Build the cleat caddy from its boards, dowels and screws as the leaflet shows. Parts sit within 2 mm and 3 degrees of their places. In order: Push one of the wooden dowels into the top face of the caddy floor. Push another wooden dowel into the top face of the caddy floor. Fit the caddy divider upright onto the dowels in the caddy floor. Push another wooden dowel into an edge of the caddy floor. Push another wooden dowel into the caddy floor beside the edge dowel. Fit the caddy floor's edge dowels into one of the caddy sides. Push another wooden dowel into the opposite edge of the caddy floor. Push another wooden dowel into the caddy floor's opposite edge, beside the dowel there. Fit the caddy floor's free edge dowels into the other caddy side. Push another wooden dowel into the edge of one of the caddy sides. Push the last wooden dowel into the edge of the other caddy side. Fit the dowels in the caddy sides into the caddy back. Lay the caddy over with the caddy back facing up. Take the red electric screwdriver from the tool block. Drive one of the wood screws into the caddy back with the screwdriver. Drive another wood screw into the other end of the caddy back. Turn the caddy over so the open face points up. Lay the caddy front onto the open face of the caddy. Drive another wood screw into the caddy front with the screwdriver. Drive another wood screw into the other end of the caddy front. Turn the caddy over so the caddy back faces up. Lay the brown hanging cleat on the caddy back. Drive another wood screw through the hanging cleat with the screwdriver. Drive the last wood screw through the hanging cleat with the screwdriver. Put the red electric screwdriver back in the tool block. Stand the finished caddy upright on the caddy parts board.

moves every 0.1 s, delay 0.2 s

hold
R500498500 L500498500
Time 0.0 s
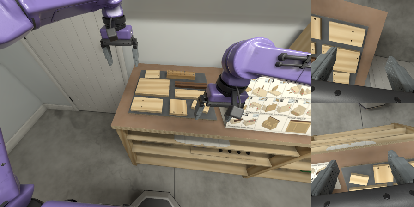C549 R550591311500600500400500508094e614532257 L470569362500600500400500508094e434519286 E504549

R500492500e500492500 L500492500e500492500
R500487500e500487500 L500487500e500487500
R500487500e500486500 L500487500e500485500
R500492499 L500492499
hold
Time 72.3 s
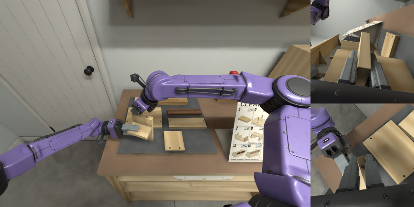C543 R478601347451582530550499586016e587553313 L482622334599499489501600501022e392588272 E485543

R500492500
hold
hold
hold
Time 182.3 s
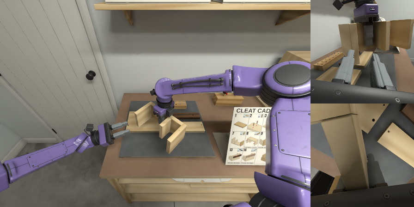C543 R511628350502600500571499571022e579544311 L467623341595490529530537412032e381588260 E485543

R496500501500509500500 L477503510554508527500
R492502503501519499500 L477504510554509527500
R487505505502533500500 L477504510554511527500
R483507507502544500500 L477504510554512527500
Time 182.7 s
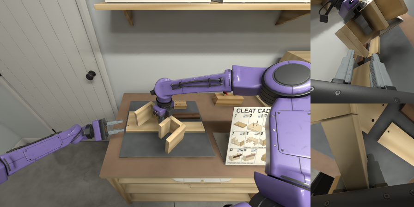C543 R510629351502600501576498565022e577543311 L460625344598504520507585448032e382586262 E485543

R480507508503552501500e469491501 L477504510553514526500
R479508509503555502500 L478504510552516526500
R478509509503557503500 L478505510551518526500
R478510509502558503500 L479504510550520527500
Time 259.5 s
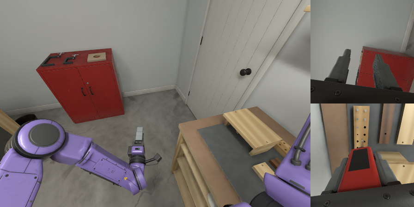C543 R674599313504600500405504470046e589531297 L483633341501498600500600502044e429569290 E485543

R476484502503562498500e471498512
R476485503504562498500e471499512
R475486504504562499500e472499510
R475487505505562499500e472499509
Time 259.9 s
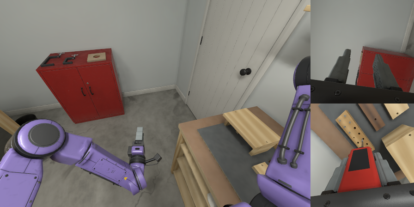C543 R667595314507600500407506537046e579529301 L483633341501498600500600502044e429569290 E485543

R475487504505562500500e473500508
R474487504505562500500
R474488505505562500500
R474488505504562500500e476500504
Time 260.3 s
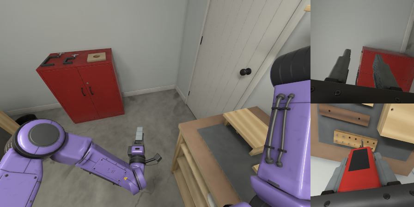C543 R659591315508600500452504588046e570529303 L482633341501498600500600502044e429569290 E485543

R474489505504562501500e477501504
R474489506504562502500e478502503
R475490506505562502500e480501502
R475491506504562502500e481500501
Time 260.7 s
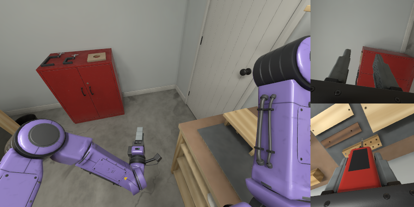C543 R651588317508600499518499598046e563529305 L483633341501498600500600502044e429569290 E485543

R476492506504562502500e482500500
R476493507503562503500e484500500
R477495507503562503500e485501500
R478496507502561503500e487501500
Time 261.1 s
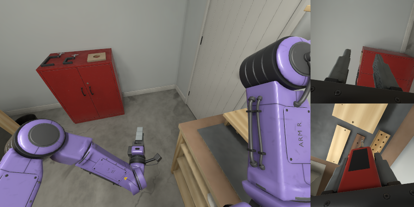C543 R643585319505600500576496565046e557530305 L482633341501498600500600502044e429569290 E485543

R480498507501557503500e488501500
R483499507501550503500e491501500
R486504507501538502500
R488508506501527501500
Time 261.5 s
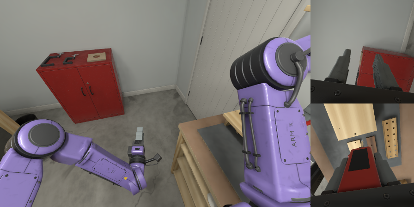C543 R636584322502600500600498505046e553530305 L483633341501498600500600502044e429569290 E485543

R492508504500515501500
hold
hold
hold
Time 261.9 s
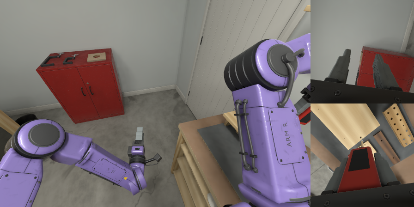C543 R633587324500600500597500476046e551531306 L483633341501498600500600502044e429569290 E485543

hold
R498503500
R497506500501501500500
R497508500
R498507500
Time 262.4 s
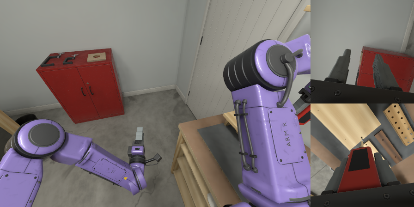C543 R633588324500600500597500475046e550531306 L482633341501498600500600502044e429569290 E485543

R500506499
R500506499
R500507499
R499507500
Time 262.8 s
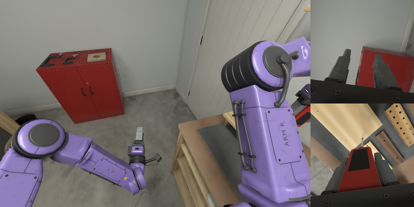C543 R632590324500600501597500474046e550532306 L483633341501498600500600502044e429569290 E485543

hold
hold
hold
R500499499
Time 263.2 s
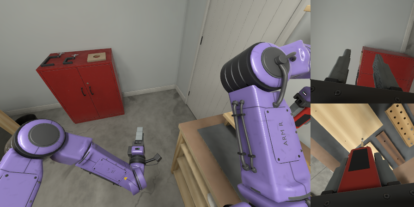C543 R632593324500600501597500474046e550533307 L482633341501498600500600502044e429569290 E485543

hold
hold
hold
R499501500
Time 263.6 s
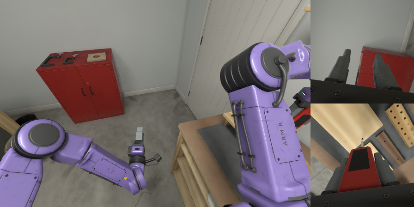C543 R632593324500600501597500474046e550533307 L483633341501498600500600502044e429569290 E485543

R499503499
R499506499
R499506499
R500506500
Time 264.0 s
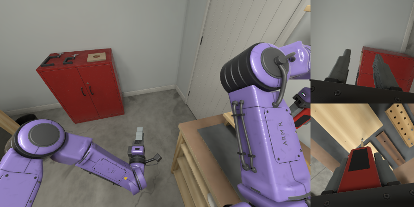C543 R632594324500600501597500474046e550533307 L483633341501498600500600502044e429569290 E485543

R500505500
R500504500e499505504
R499503499
hold
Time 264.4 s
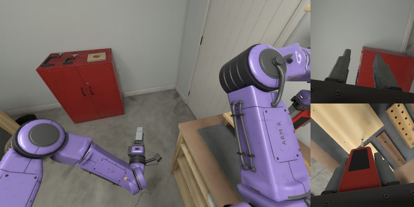C543 R632596324500600501597500474046e550534308 L482633341501498600500600502044e429569290 E485543

hold
R500502500
hold
hold
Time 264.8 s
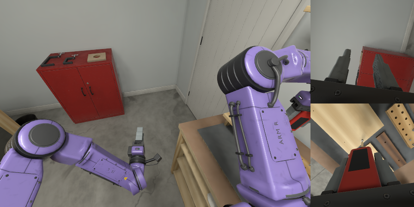C543 R632596324500600501597500474046e550535309 L483633341501498600500600502044e429569290 E485543

hold
R500504500
R500507500
R499509500
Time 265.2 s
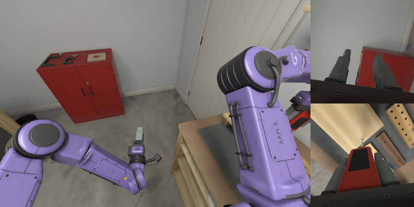C543 R632596324501600501597500474046e550535309 L483633341501498600500600502044e429569290 E485543

R500511500
R500511500499500501500
R501512501
R501513501
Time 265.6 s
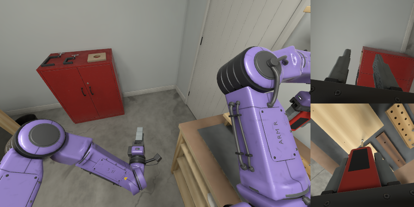C543 R633597325501600502597499474046e550535310 L483633342501498600500600502044e430570291 E485543

hold
hold
R501513501
R501513501
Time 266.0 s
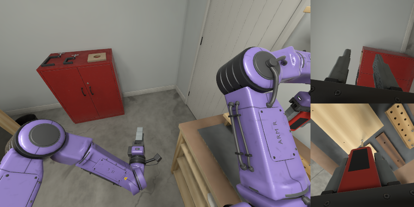C543 R633597325502600501597499475046e550535310 L483633342501498600500600502044e430570291 E485543

R501513501
R500513500
R500513500
hold
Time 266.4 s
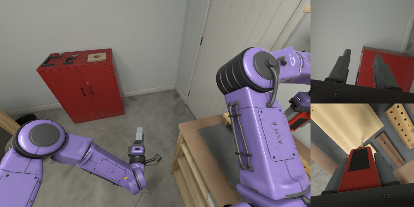C543 R633597325502600501597499475046e550536310 L483633342501498600500600502044e430570291 E485543

R501513501
R501513501
hold
R501513500
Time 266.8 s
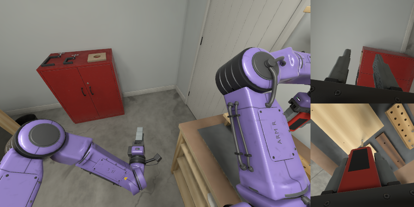C543 R633598325502600501597498475046e550536310 L483633342501498600500600502044e430569291 E485543

R501514500
hold
hold
hold
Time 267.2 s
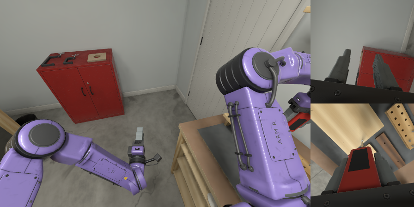C543 R633598325502600501597498475046e550536310 L483633342501498600500600502044e430569291 E485543

R501513501
R501514501
hold
hold
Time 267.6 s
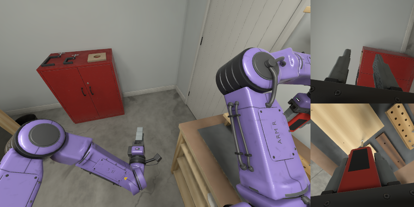C543 R633598325502600501597499475046e550536310 L483633342501498600500600502044e430569291 E485543

hold
R501514501
hold
hold
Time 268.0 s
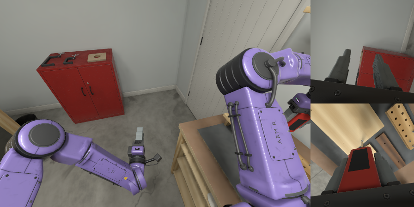C543 R633599325502600501597499475046e551536310 L483633342501498600500600502044e430569291 E485543

hold
R500513500
R500513500
R500514500
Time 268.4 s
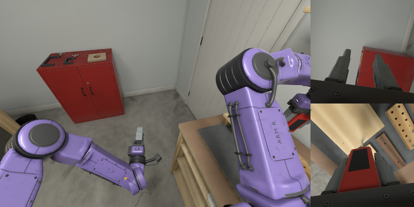C543 R633599325502600501597499475046e550536310 L483633342501498600500600502044e430569291 E485543

hold
hold
R501514501
hold
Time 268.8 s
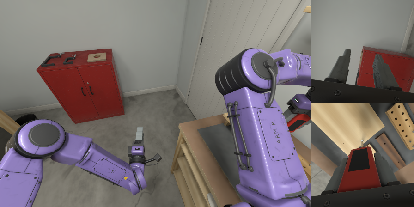C543 R633599325502600502597498476046e550536310 L483633342501498600500600502044e430569291 E485543

hold
hold
hold
R501514500
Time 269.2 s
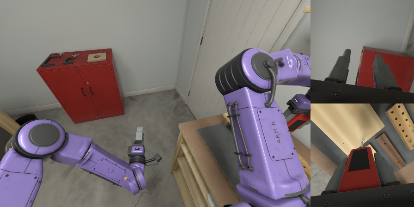C543 R633600325502600501597498476046e550536310 L483633342501498600500600502044e430569291 E485543

hold
hold
hold
R501513501
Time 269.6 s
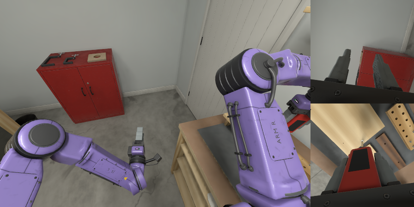C543 R633600325502600501597498476046e550536310 L483633342501498600500600502044e430569291 E485543

hold
R500513501
R500514501
hold
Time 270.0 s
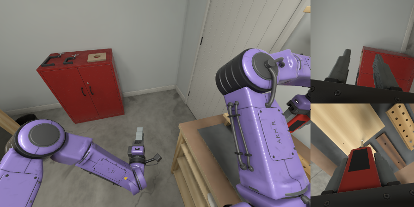C543 R633600325502600501597499476046e550536310 L483633342501498600500600502044e430569291 E485543

hold
hold
hold
hold
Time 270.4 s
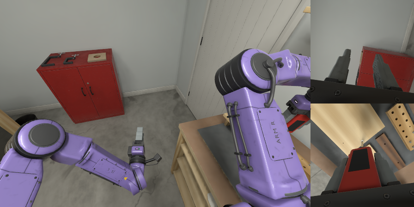C543 R633600325502600501597498476046e550537311 L483633342501498600500600502044e430569291 E485543

hold
R501499501
R502485500499500503500
R509473498499488502500e510487491
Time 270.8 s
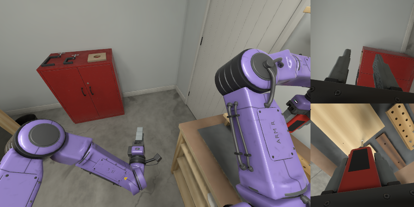C543 R633600325502600501597498476046e550536310 L483633342501498600500600502044e430570291 E485543

R515464494500473501500e516485491
R521469489501456499500e522488493
R526481487500446500500e526491495
R530494489500439500500e529494496
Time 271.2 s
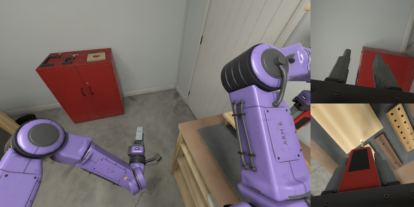C543 R635593323500600500600500491046e553532306 L482633341501498600500600502044e428569289 E485543

R533501490500437500500e530497497
R533505489500436500500e531498497
R533506487500436499500e531500496
R533507486500436499500e533501496
